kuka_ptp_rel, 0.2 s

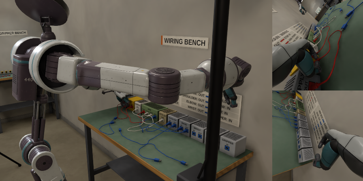R joints 88 67 -76 70 -72 61 122, 762 -584 304, 15 -13 -98, 63 77 0, 14, tips 24 34 133, 26 83 136, 9 55 93. L joints 58 48 -58 57 -56 60 72, 771 395 35, 33 -19 -92, -7 97 -23, 0, tips 25 -44 133, 27 -70 135, 9 -56 78. Torso joints 558. Base. Camera -370 -1276 739, 58 77 -27, 80 -60 -2

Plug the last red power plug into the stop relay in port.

R: GRIP(14.1)
L: PTP_REL {A1 0.34, A2 -0.47, A3 -0.04, A4 -0.81, A5 -0.07, A6 0.28, A7 -0.19}
